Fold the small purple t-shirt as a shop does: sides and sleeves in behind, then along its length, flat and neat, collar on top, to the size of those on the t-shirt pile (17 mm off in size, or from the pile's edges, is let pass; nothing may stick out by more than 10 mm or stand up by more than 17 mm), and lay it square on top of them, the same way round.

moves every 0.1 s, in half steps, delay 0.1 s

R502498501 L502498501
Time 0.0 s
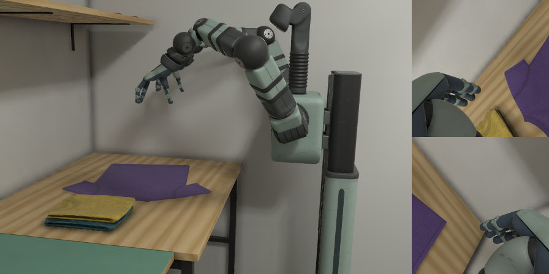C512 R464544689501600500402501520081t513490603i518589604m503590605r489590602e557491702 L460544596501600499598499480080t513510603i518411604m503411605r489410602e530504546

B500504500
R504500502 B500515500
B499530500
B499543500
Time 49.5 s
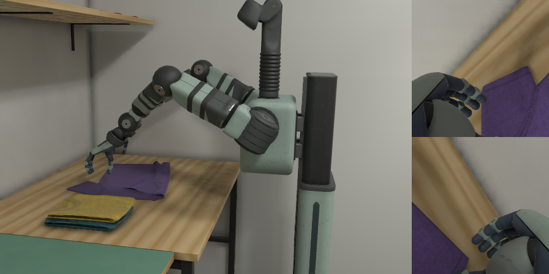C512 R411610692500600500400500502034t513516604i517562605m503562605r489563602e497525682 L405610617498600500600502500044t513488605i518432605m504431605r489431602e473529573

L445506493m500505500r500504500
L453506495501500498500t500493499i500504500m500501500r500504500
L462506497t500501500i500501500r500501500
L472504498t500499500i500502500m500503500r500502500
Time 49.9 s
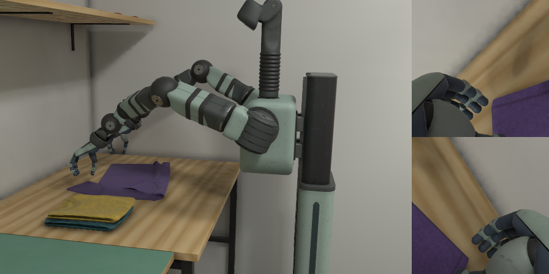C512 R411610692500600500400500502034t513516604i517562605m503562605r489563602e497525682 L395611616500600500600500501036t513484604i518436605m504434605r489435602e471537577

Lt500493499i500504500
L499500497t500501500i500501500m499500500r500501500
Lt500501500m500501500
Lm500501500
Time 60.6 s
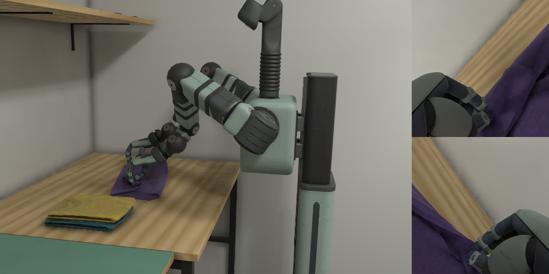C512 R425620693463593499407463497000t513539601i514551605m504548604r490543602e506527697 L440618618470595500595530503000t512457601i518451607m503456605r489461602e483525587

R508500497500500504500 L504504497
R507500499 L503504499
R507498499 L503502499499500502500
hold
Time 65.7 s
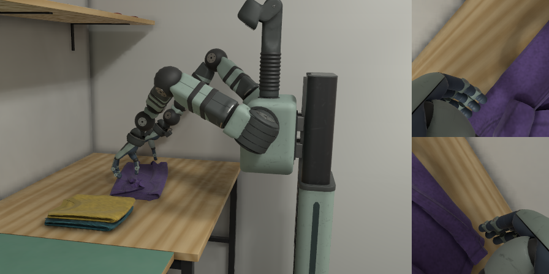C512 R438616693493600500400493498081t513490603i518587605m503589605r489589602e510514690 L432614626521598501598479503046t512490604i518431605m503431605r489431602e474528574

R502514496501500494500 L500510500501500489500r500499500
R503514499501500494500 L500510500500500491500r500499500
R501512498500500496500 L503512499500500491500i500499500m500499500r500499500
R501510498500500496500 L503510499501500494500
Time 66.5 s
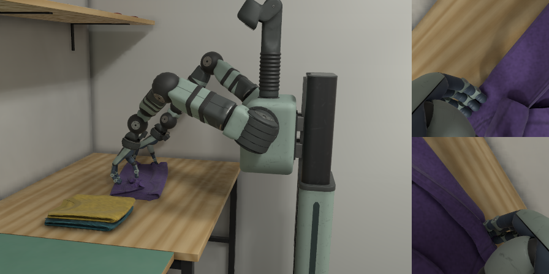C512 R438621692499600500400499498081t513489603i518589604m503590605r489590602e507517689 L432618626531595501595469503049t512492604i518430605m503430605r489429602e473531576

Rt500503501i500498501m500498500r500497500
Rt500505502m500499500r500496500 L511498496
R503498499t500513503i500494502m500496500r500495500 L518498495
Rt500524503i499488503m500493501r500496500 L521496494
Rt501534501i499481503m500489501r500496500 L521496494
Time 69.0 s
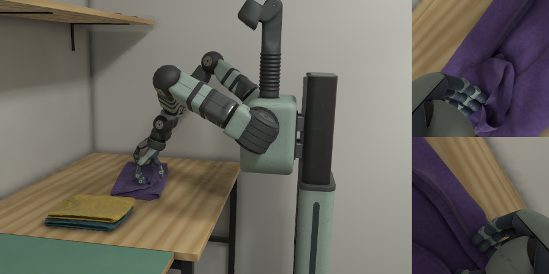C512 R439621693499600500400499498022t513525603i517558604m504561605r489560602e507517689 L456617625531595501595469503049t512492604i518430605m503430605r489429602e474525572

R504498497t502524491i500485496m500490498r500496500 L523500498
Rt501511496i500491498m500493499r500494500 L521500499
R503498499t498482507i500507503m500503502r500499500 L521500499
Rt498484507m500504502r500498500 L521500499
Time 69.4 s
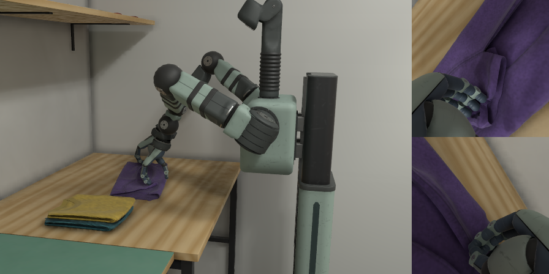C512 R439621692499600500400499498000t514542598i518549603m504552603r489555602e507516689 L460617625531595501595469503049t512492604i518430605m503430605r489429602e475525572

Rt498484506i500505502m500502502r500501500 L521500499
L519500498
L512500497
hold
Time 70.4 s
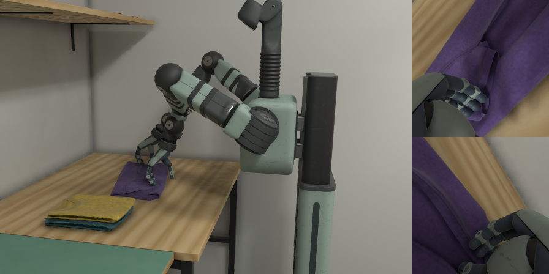C512 R439620693499600500400499499018t512525605i517555605m504555606r489555602e507516688 L464617625531595500595469500049t512492604i518430605m503429605r489429602e475524572

R502486496500508500500 L500484496504520502500
R503484495500510500500 L499484497504522502500
R501484494500512500500 L495484497505524504500
R501486494500512500500 L493484496505526504500
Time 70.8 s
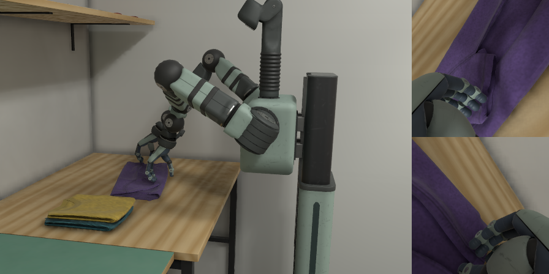C512 R439617692499600500400499506019t512524605i517555605m504555606r489556602e508513686 L463614625528596498595472485049t512492604i518430605m503429605r489429602e475521567

R504486493500512500500 L492486494505528504500
R504486491502514501500 L489486495505528504500e492502467
R503486490502514501500i500501500m500501500 L487486494505530504500t501500500i500501500m500501500r500501500
R502488487500514500500 L486488493505532504500
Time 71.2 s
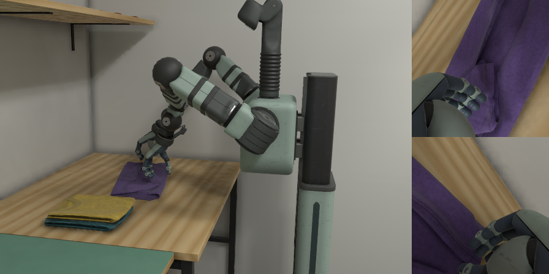C512 R439615691499600500401499516019t512524605i517555605m504555606r489556602e509511683 L461611624525597496590476465049t512492604i518430605m503429605r489429602e474520560

R502488487500514500500 L484488492506532505500
R504490487500514500500 L483490494506532505500
R504492487500514500500 L481492493505532504500t500499500
R503494484500516500500 L479494492505534504500
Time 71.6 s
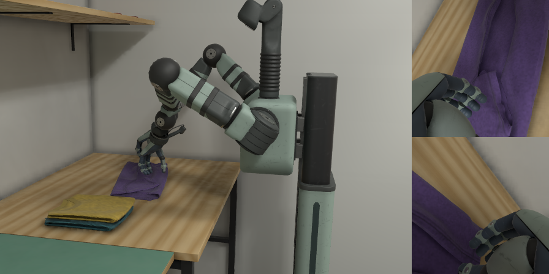C512 R439613688499600500403499526020t512524605i518556605m504556606r489556602e508509679 L457609623520598494580481443048t513491604i518430605m503430605r489430602e473521553

R503494486500516500500 L479494492506534505500
R503494484500516500500 L480496490506534505500
R505496485500516500500t500499500r500501500 L480498490505534504500
R504498487500516500500 L479500492505534504500
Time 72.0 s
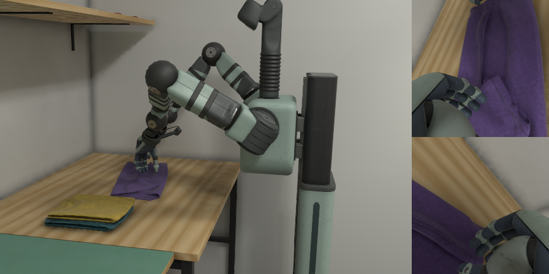C512 R440612685499600500407499537020t512524605i518556605m504556606r489556602e507508674 L452608622514599494563486424048t513491604i518430605m503430605r489430602e471523545

R503500486500514500500 L481502493506534505500
R502502487500514500500 L484502492506534505500e490522475
R503502488500514500500 L484502492504532506500t500499500e490522480
R503502488500514500500 L485504495505532504500i500501500m500501500e493518488
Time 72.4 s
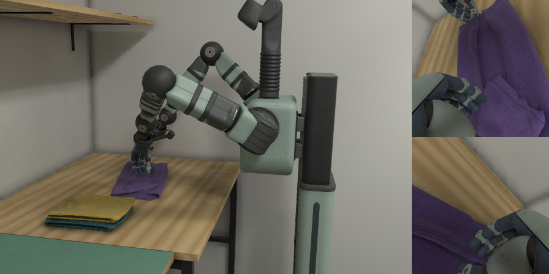C512 R440612683499600500412499547020t512523605i518556605m504556606r489557602e505507670 L447609620509599495543491410048t513491604i518430605m503430605r489430602e470526540

R504502491500514500500 L487504496505530504500e495514491
R504502493500514500500 L489504495505528504500
R504504493500514500500m500501500 L492504494505528504500t500499500r500501500
R504504493500512500500 L494506495505528504500
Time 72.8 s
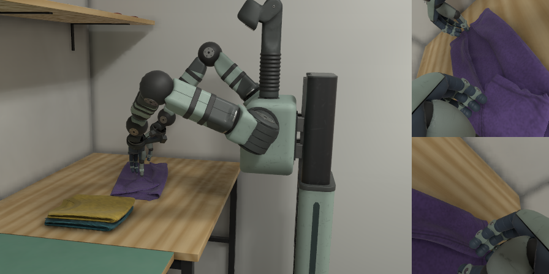C512 R441613681499600500417499556021t512523605i518556605m504556606r489557602e504508666 L444610619505600496522495403046t513490604i518431605m503431605r489430602e469529538

R503504495500510500500 L495506497505526504500
R502504496500510500500 L496504498503522504500
R501504498500510500500t501499500i500501500 L501504498503520504500m500501500
R503502499500508500500 L501504498503518504500
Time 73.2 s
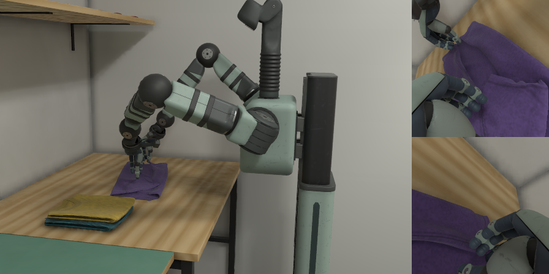C512 R441614680499600500422499563021t512523605i518556605m504557606r489557602e502509664 L443611619502600498504498400046t513490604i518431605m503431605r489431602e468530538

R503502499500508500500 L501504498504516502500
L502502501502510501500
hold
hold
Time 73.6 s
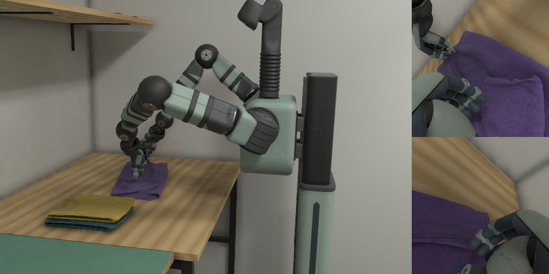C512 R441615680500600500425500566022t513522605i518557605m504557606r489557602e501510663 L442612619500600500495500400045t513490604i518431605m503432605r489431602e468531538

L503498499
hold
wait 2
R504498502
hold
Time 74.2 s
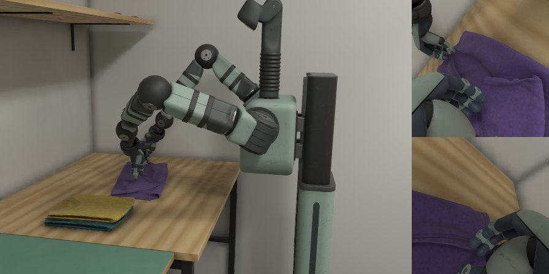C512 R441615680500600500425500566022t513522605i518557605m504557606r489557602e502510663 L442612619500600500495500400045t513490604i518431605m503432605r489431602e468531538

R502500501
hold
hold
R500498500
R499498502 L499500502 B499500500
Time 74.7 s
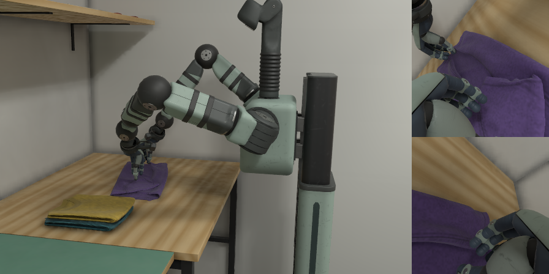C512 R441615680500600500425500566022t513522605i518557605m504557606r489557602e501510663 L442612619500600500495500400045t513490604i518431605m503432605r489431602e468531538

R496498503 L496498505 B497501500
R493498505 L493498505 B495502500
R492498507 L493498505 B493503500
R489498508 L488498505 B492503500
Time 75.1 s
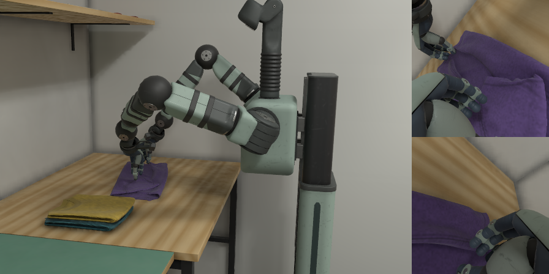C512 R440615680500600500425500566022t513522605i518557605m504557606r489557602e503511663 L442612619500600500495500400045t513490604i518431605m503432605r489431602e469532539

R485498508 L485498508 B491503500
R482498509 L481500511 B490503500
R480498513 L480500513 B488504500
R479498512 L480498513 B487505500
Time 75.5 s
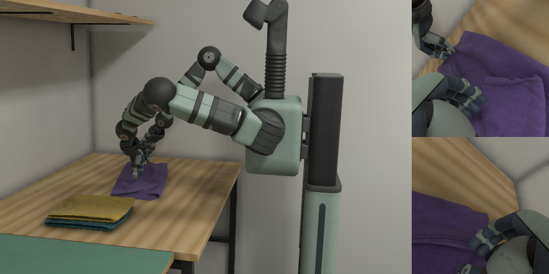C512 R440615680500600500425500566022t513522605i518557605m504557606r489557602e505512662 L442613619500600500495500400045t513490604i518431605m503432605r489431602e472533540

R479498512 L480496514 B487505500
R475498515 L477498515 B486505500
R474498516 L474500516 B485505500
R474498516 L474500516 B485505500
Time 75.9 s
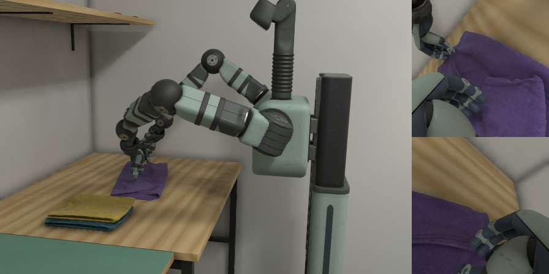C512 R440615680500600500425500566022t513522605i518557605m504557606r489557602e509515659 L442612619501600500495500400045t513490604i518431605m503432605r489431602e477535542

R474498516 L474496516 B485505500
R472498515 L472498515 B484506500
R474500516 L472498515 B484506500
R474496516 L475498515 B484506500
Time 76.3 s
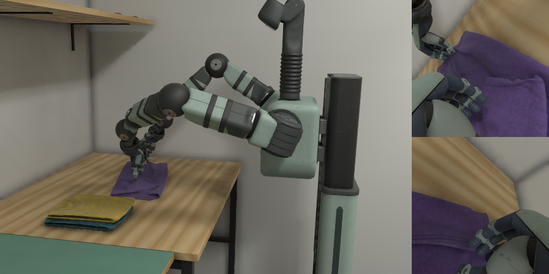C512 R440615680500600500425500566022t513522605i518557605m504557606r489557602e513519657 L442612619501600500495500400045t513490604i518431605m503432605r489431602e483538545

R475498515 L475498515 B485505500
R475498515 L477498515 B486505500
R475500515 L477498515 B486505500
R478498514 L478500514 B487505500
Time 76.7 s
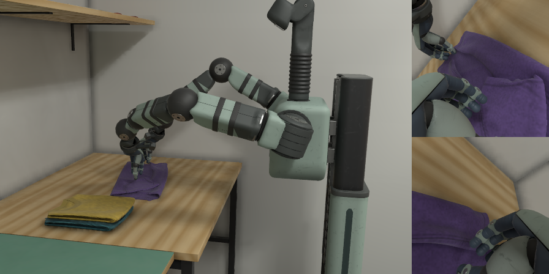C512 R440615680500600500425500566022t513522605i518557605m504557606r489557602e516523654 L442612619501600500495500400045t513490604i518431605m503432605r489431602e488541548

R481498511 L481498511 B488504500
R484496510 L484496510 B489504500
R484500510 L485498508 B490503500
R487498509 L488498507 B492503500
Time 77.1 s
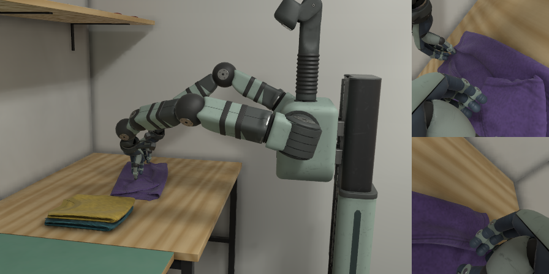C512 R441615680500600500425500566022t513522605i518557605m504557606r489557602e519527652 L442612619500600500495500400045t513490604i518431605m503432605r489431602e493545551

R490498506 L490500506 B494502500
R491498505 L493498505 B495502500
R495498502 L497498501 B496501500
L500498500
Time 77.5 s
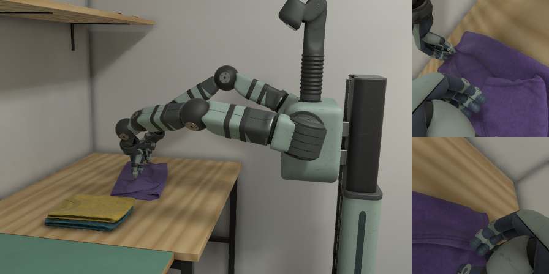C512 R440615680500600500425500566022t513522605i518557605m504557606r489557602e520529651 L442612619501600500495500400045t513490604i518431605m503432605r489431602e496548554

hold
hold
hold
hold
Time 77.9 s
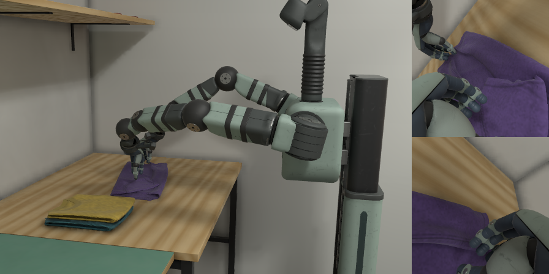C512 R440615680500600500425500566022t513522605i518557605m504557606r489557602e520529651 L442612619501600500495500400045t513490604i518431605m503432605r489431602e496548554

hold
R503502499 L505502498
R503508499 L505510498
R504512497 L504514497
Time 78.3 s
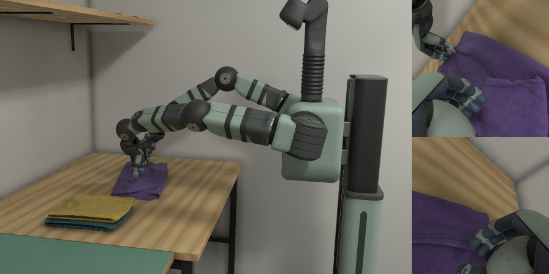C512 R440616680500600500425500566022t513522605i518557605m504557606r489557602e520530651 L442613619500600500495500400045t513490604i518431605m503432605r489431602e496549554

R504512497 L504516497
R504512497 L505516498
R503512499 L506518496
R503514499 L506518496502502501500
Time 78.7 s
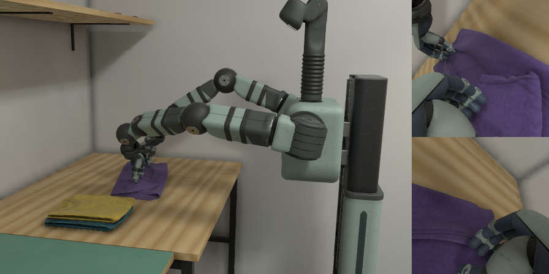C512 R441619680500600500425500566022t513522605i518557605m504557606r489557602e519531651 L442617619500600500495500400045t513490604i518431605m503432605r489431602e496551554

R504514500 L505516498
R504512497 L505512498
R504508497 L505510498
L504506497
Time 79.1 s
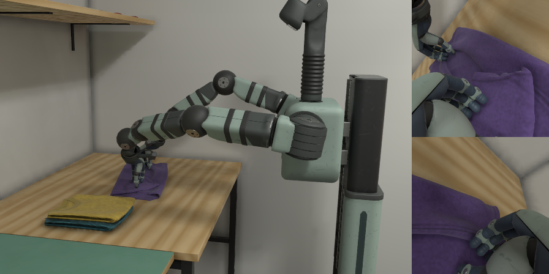C512 R441622680500600500425500566022t513522605i518557605m504557606r489557602e519533652 L443621619500600501494501400045t513490604i518431605m503432605r489431602e496552554

hold
R503498499
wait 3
L504496497
L506496496
hold
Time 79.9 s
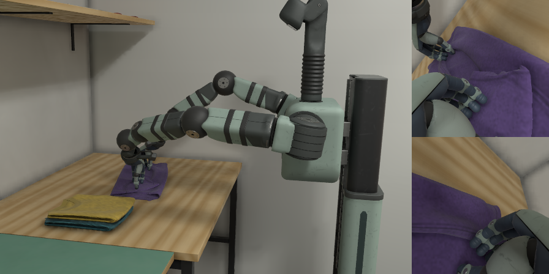C512 R441622680500600500425500566022t513522605i518557605m504557606r489557602e519533652 L443621619500600501494501400045t513490604i518431605m503432605r489431602e496552554

hold
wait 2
R503500499 L504500497
R503502499 L504502497
R503504499 L503504499
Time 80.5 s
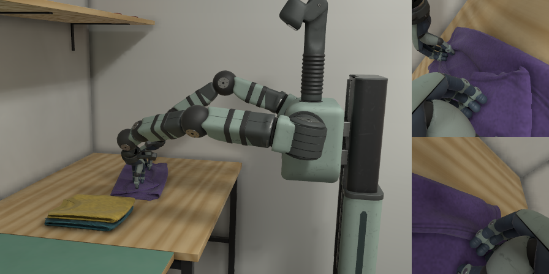C512 R441622680500600500425500566022t513522605i518557605m504557606r489557602e518533652 L443621619500600501494501400045t513490604i518431605m503432605r489431602e496552553

L503504499
R503504499 L504502497
L504502497
L504504497
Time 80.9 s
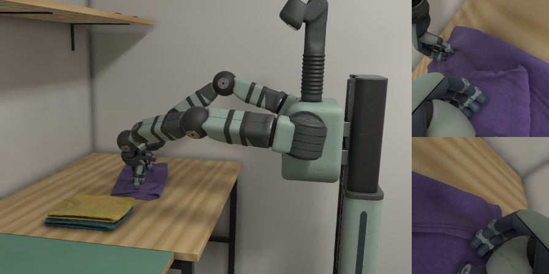C512 R441623680499600500425499566022t513522605i518557605m504556605r489557602e518534652 L443622619500600501494501400045t513489604i518431605m503432605r489431602e496553554

Rt499500500m499500500 L503506499
hold
R503504499 L504504497i500501500
Lt499500500m501500500
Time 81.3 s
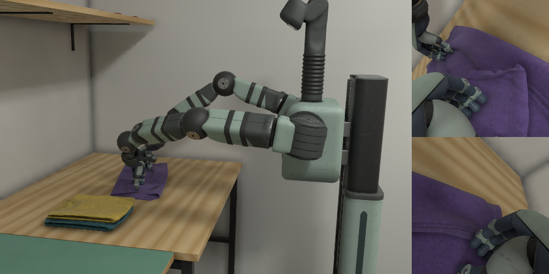C512 R441623680499600500425499566022t513522605i518557605m503556605r489557602e518534652 L443623619500600501494501400045t513489604i518432605m503432605r489431602e496554554

Rm500501500
R502504496500496500500 L507504495498498499500
R501504494500494500500 L512504493498494499500
R500504491501494498500 L515504492500492500500
R499504488501494498500m501501500 L514504489500494500500i499501501
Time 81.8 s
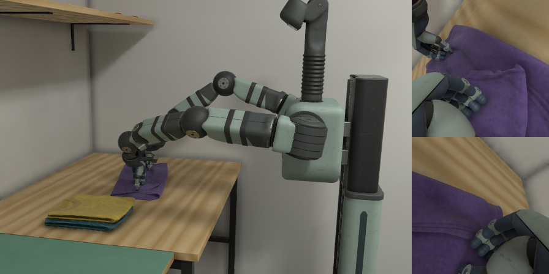C512 R441623680499600500423499564022t512522605i517557605m503557605r489557602e518534652 L444622618500600500497500400044t512489604i518432605m504432605r489431602e495551551

R499504488500492500500t501500500 L515504487500494500500
R499504488500492500500m501500500 L517504488500492500500
R500504487498492499500 L517504488498492499500t502501501
R500504487498492499500t502499500 L516504490498492499500
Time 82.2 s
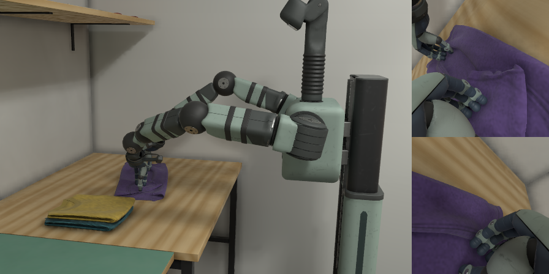C512 R440623678500600501420499560022t511523604i517557605m504557605r489557602e518533652 L447622617499600501502501400044t511489604i517432606m504432605r489431602e494547546

R500504487500492500500i501500500 L516504490498492499500m499500500
R500504487500492500500 L519506489501492498500t502501500i501501499
R499504484500490500500m499500500 L520506487501490498500
R498504486500490500500t502498500 L520504487498490499500
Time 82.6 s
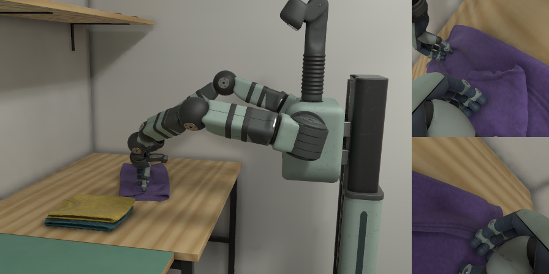C512 R440623676499600500417499555021t512523604i518557605m504557605r489557602e519533651 L450622615500600501508501400044t512489605i517432605m503432605r489431602e494545542

R499504484500490500500 L519504489498490499500
R499502484498490499500 L519506489500492500500
R499502484498490499500 L520504487500490500500t502501500m501500500
R499504484500490500500t500499500i499499499r500499500 L521504488498490499500
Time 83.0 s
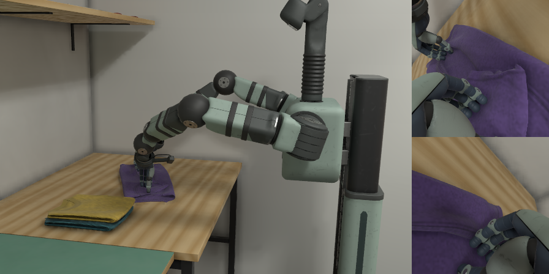C512 R439623673500600500413500549022t513522604i518557605m503557605r489557602e519533651 L453622613499600501515501401044t512489605i518432605m503432605r489431602e494542537

R500504482500490500500t500504500i499497500m500499500r500496500 L521506488499490497500t502502500m501500501
R500502482501490498500t500509499i499495499m500498500r500495500 L521504488501490498500
R498502481501488498500t501510498i500494499m500497499 L521504488500488500500
R498504481500488500500r500496500 L521506488500488500500t501501500
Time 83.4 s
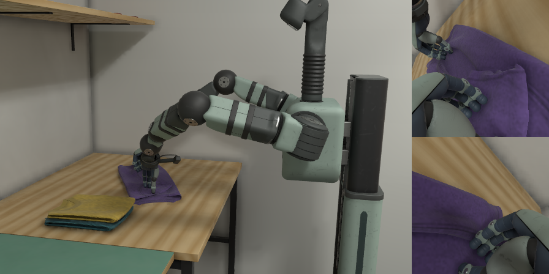C512 R438623670500600500410500543015t513526604i517553605m503555605r489553602e519532651 L457622612500600501522501402045t513490605i518432605m504432606r489431602e494540534

R498502481500488500500t500502500i500498500m500498500 L523506489498490499500i500500501
R499502479500488500500t499498501i500500501m500500501 L523504489498490499500
R499502479500488500500t499496501i500501501r500498500 L524504487498488499500
R500504478498488499500m500500501r500498500 L524506487498488499500
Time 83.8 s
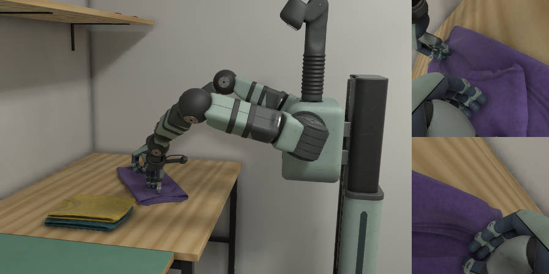C512 R437623666499600501406499535010t513529603i517550605m503553604r489550602e519532650 L461622610499600500530501405045t513490604i518432606m504431606r489431602e495538531

R500504478498488499500r500498500 L523506489501488498500m500501500
R500504478500488500500 L523506489501486498500m500501499
R499504475500486500500t500499501 L524506487498486499500i500501499
R499504475500486500500t500499501 L526506488498488499500t500501500m499501499
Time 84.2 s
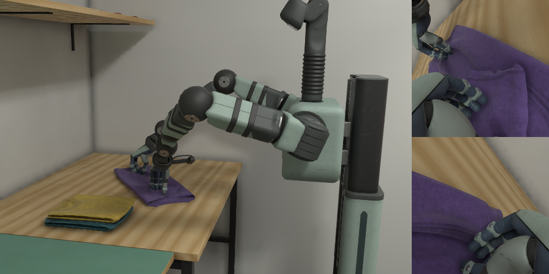C512 R437623662499600500404499527012t512527603i517551605m503552605r489548602e519532650 L465622608500600501539501408045t513489604i518432606m504432605r489431602e495536528

R499504475500486500500 L526506488498488499500
R500504473501486498500r500499500 L526504488498486499500
R500504473499486497500 L526504488498486499500
R500504473498486499500 L523506489500488500500
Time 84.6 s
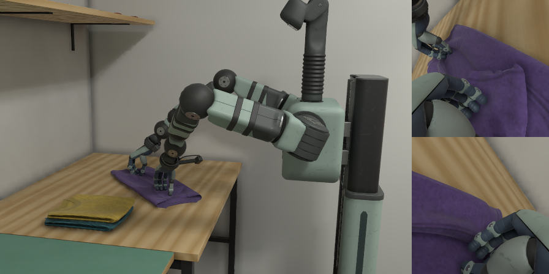C512 R436623657500600501401500517012t512527604i517551605m503552605r489547602e518532649 L470622606499600500548500412044t512489604i518432605m503432605r489431602e496534527

R502504483 L517506493500492500500
R502504492500496500500 Lm501500500
R502504496 Lm501500501
Lt502502500
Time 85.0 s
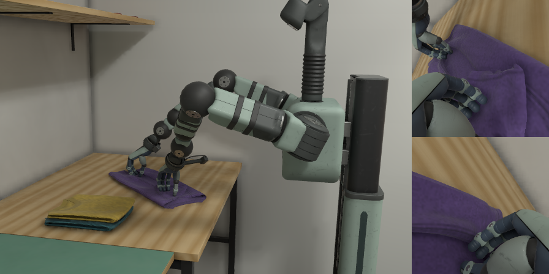C512 R436623655500600500401500512013t512526604i517551605m503552605r489547602e518532648 L472622605499600500552501415044t512489604i518432605m503432605r489431602e496534527

Li500500501
R502504487500494500500 L512504495499494497500
R502504479500488500500 L521504493497488496500
R502504472500486500500 L525506490499486497500
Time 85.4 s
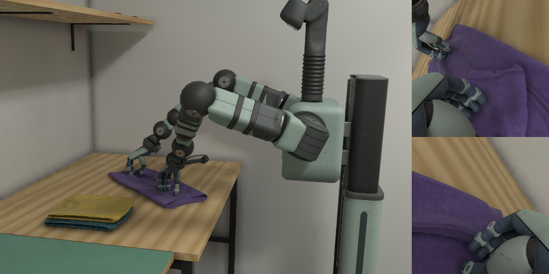C512 R436623653499600500400499508013t512526604i517551605m503552605r489547602e518532648 L474622605500600500556500417045t513490604i518431606m503431605r489431602e496533527

R502504472501486498500 L525506490498488499500m500501500
R501504471501486498500 L525504490498488499500
R501504471498488499500 L524506492498486499500t501501501
R502504472498488499500 L521504493498486499500i499501499
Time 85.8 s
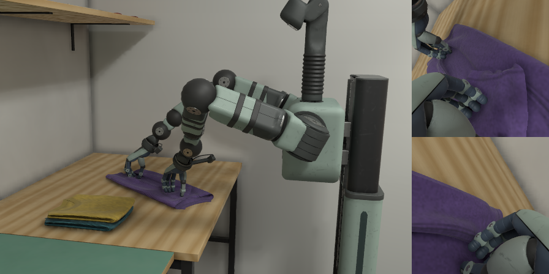C512 R435623647500600500400500498013t512526604i517551605m503552605r489547602e518532647 L478622603500600500563500423045t513490604i518431606m503431605r489431602e497532528

R503504475500486500500 L522504491498488499500
R504504473500486500500 L522506491499488497500i500501499m500502500
R504504473500488500500 L521504493501488498500t500502500
R502504472500488500500 L521504493500488500500
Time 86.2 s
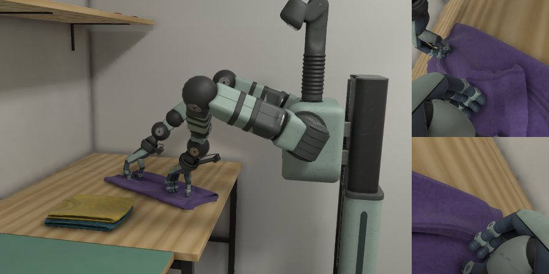C512 R436623642500600500401500489013t512526604i517551605m503552605r489547602e518532645 L482622602501600500570500429044t513489605i517432605m503432605r489431602e498530529

R502504472500488500500 L521504494498488499500
R504504473500488500500 L521504494498488499500
R504504473500488500500 L521504494500488500500i500501501
R504504473498488499500 L521504494500488500500
